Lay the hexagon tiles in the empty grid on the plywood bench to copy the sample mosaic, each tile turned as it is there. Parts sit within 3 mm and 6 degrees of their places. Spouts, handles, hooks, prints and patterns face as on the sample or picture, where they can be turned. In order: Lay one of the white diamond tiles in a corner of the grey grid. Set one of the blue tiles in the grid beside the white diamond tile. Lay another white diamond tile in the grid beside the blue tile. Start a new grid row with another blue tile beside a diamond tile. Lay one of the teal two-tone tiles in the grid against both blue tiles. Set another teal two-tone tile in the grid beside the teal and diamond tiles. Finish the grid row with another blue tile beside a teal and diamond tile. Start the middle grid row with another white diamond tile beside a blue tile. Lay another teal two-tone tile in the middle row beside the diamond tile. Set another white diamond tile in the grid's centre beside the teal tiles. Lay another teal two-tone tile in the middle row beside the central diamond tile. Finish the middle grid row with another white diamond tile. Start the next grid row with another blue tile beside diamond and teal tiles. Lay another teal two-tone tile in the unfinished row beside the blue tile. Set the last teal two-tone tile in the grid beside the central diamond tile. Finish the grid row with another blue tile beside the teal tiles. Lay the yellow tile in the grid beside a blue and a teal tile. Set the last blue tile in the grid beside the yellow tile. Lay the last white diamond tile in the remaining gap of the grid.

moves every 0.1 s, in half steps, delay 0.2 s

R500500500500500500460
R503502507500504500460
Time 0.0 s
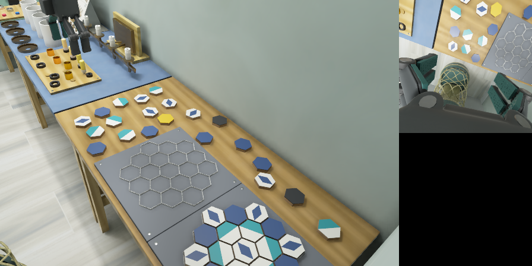C539 R416588449500600500568500426112e419490336

R508504520500508500460
R517510539500514500471
R526516554500520500500
R534526567500522500500e501520569
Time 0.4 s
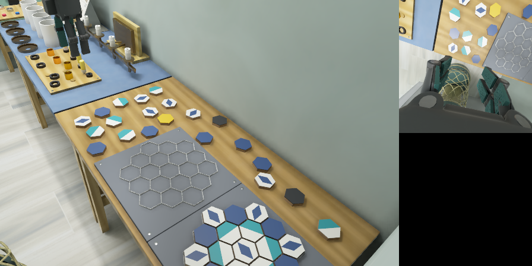C539 R418589453500600500563500422063e418490340

R539536578500522500500e508530581
R541546584500522500500e506536587
R541550584501522498500e503540587
R539554581503522499500e504544583
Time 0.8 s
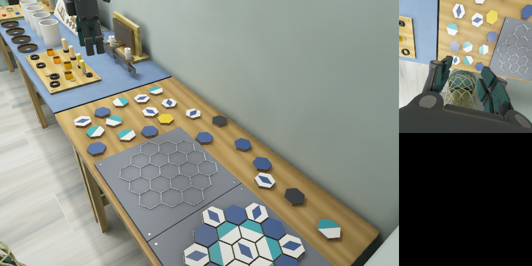C539 R427597469499600499549499413063e419496358

R539560578503522499500e505548581
R537566574501522498500e505552581
R534572570501522498500e504556576
R528572558501522498500e503552566
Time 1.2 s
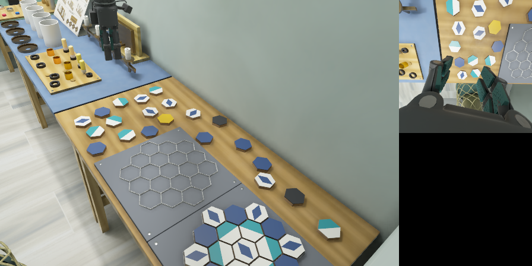C539 R436610487499600499533499406063e420508377

R522568542503522499500
R513554526503518499500
R507538515501514498500
R503520507501508498500
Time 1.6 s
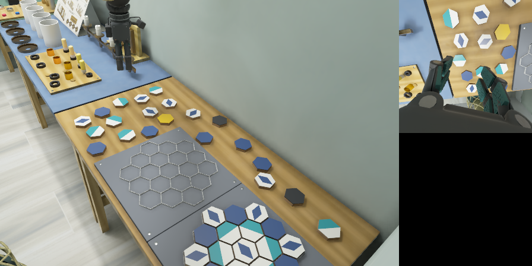C539 R440624497499600499518500402063e421518389

hold
hold
hold
B505500500
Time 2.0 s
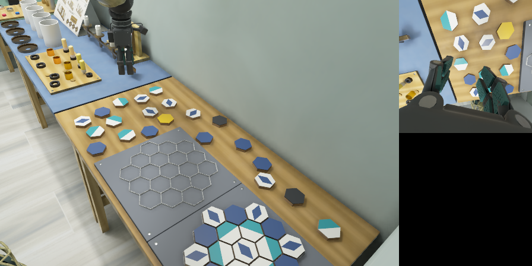C539 R441627498500600500515500401063e420519390

B516500500
B527500500
B531500499
B523500499
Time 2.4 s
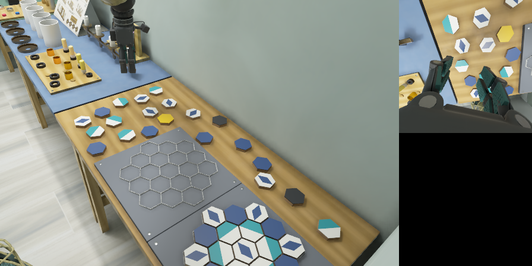C539 R445626502500600500515500401063e425519395

hold
hold
hold
hold
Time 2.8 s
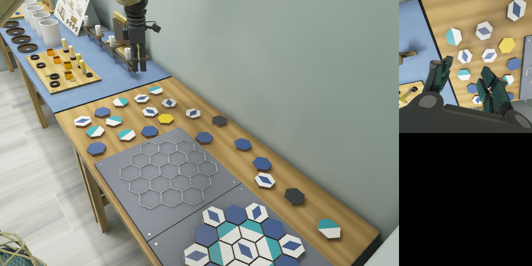C539 R450627505500600500515500401063e429519399

hold
hold
hold
hold
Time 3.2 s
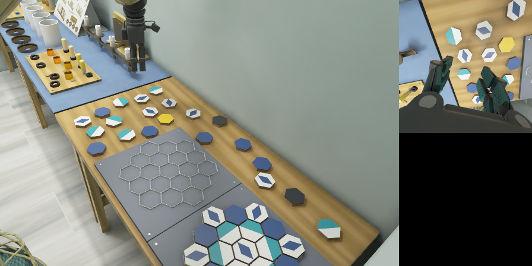C539 R450627506500600500515500401063e429519399

hold
hold
R500516500
R499538502
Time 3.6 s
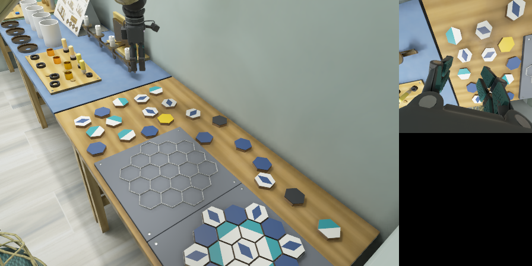C539 R450627506500600500515500401063e429519399

R501570503
R503590502e513540526
R503598502e517548529
R502594504e513546526
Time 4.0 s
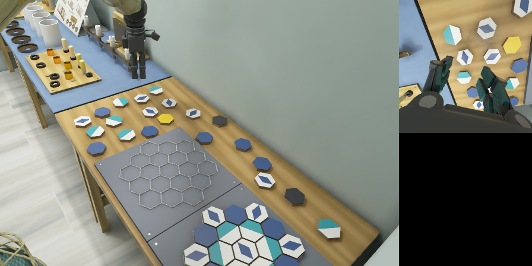C539 R450641506500600500515500401063e431525403

R501572503e510538521
R500544500
R500518500
hold
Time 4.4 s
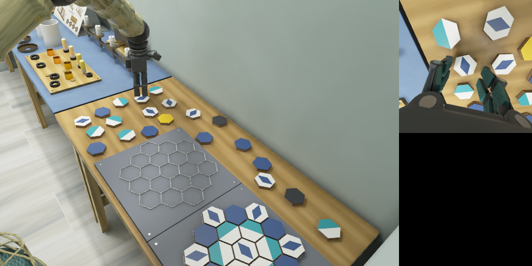C539 R451657507500600500515500401063e433533408

hold
R497514501
R497528501
R499532502
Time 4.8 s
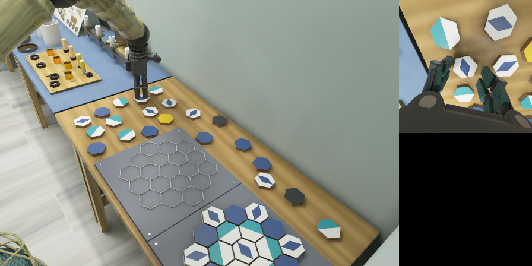C539 R451659507500600500515500401063e433534408

R500524500
R498514499
R500506500
hold
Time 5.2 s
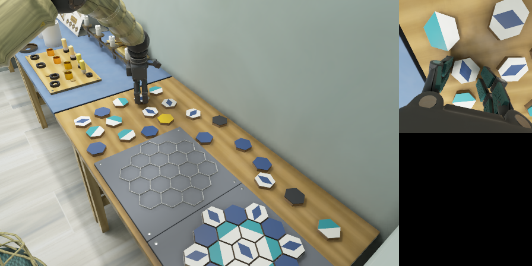C539 R450664507500600500515500401063e433537410

hold
R498500499500500500490
hold
R500500500
hold
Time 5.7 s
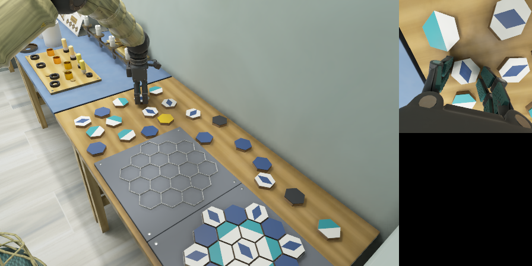C539 R450665507500600500515500401063e433537410

hold
hold
hold
hold
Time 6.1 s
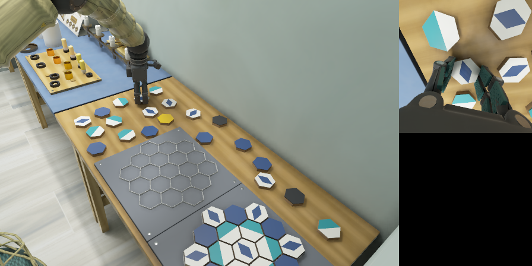C539 R451665507500600500515500401055e433537410

R501478498
R505460493
R513452477500506500500e506468470
R524456461500510500500e513464460
R541468444500512500500e520464450
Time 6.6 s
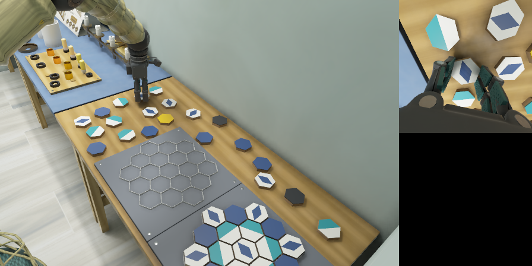C539 R451659506500600500514500401055e434533407

R552478429500512500500e524466444
R558488416500512500500e529468437
R561492411500514500500e530472436
R564496408498514499500e530476436
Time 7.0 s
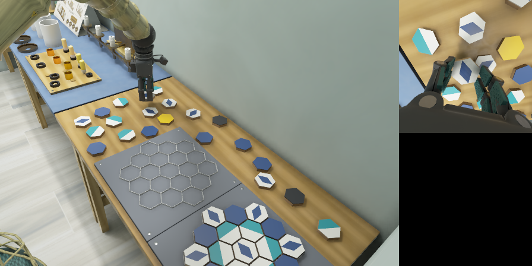C539 R461653492500600501505501400055e439525394

R564498408497514501500
R564498408499514502500
R564498408500512500500
R562498409498512499500e525488435
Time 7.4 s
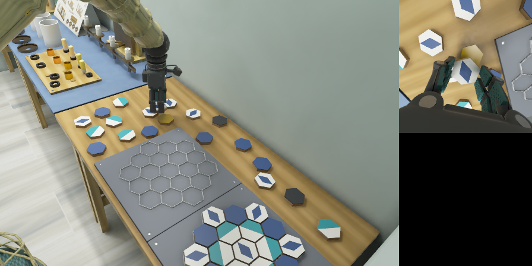C539 R475652471500600500494500400055e445520380

R564496411498514499500e527492433
R564500408500514500500e524492434
R564498408500514500500e522492437
R562498409498514499500e522494437
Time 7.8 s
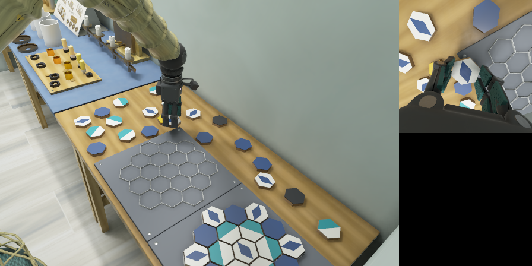C539 R489652451500600500484500401055e451517364

R562498409498512499500
R564500408498512499500
R562502409498514499500e516504441
R555506421500514500500
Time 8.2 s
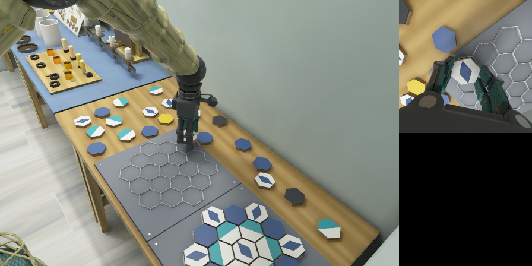C539 R503652430500600501474501403055e455516350

R545508434500512500500
R532510454498510499500
R519510472498508499500
R508504488
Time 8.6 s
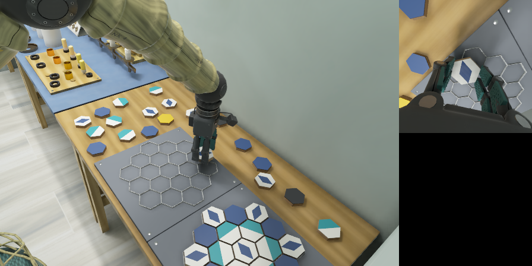C539 R515654414500600501465501406055e459518340

hold
hold
hold
hold
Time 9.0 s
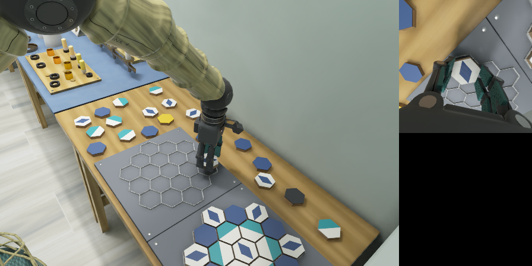C539 R516655411500600500462500407055e459518340

hold
hold
R499498502
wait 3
R497514501499500502500
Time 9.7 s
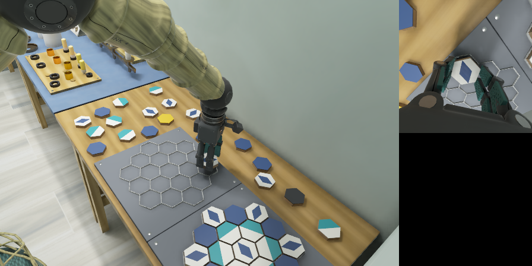C539 R516655411500600500462500407055e459518340

R497526501
R499528502
R500522500e508514506
R498514499e508510503
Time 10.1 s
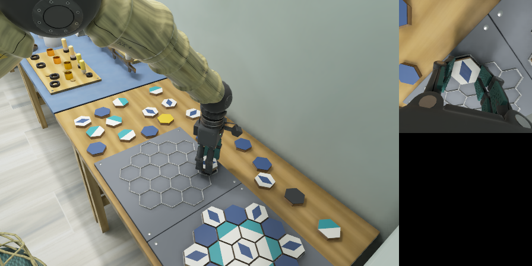C539 R516659411499600500462499407055e460521342

R498506499500500500509e504506501
R499502502e502502501
Re502502501
hold
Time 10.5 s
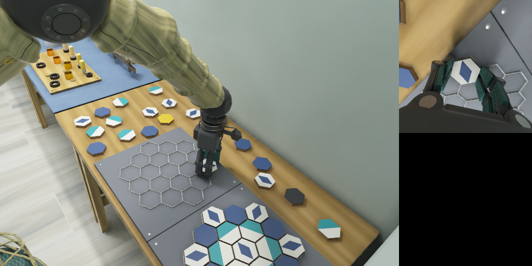C539 R516662411499600500462499407064e461522342

hold
hold
R500486500
R504474501498504499500
R515470503500514500500
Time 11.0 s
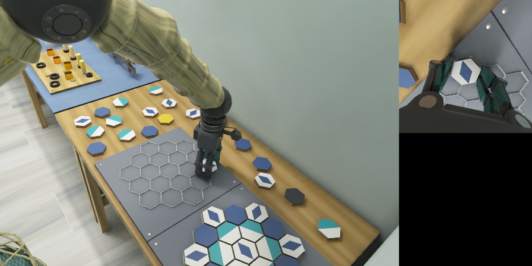C539 R516661411499600500462499407064e461522342

R529474508500522500500
R548482509500528500500e506512512
R561488510500532500500e512522518
R570492512500534500500e515530525
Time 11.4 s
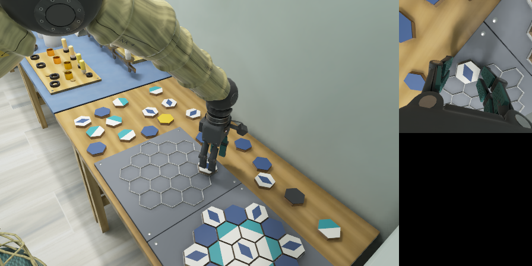C539 R523655413500600499449499414064e460521344

R573494514500534500500
R575496515501532498500
R575498515501532498500
R575502515501534498500
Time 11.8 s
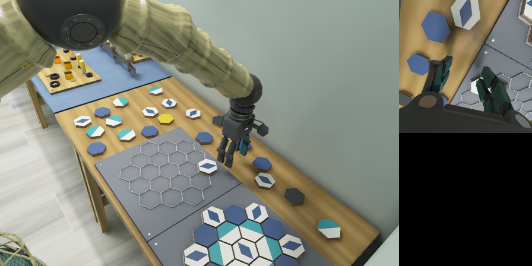C539 R539654415499600500428499430064e464529350

R575506515501534498500
R564512513499532497500e522554532
R554516510499532497500
R539518507501526498500
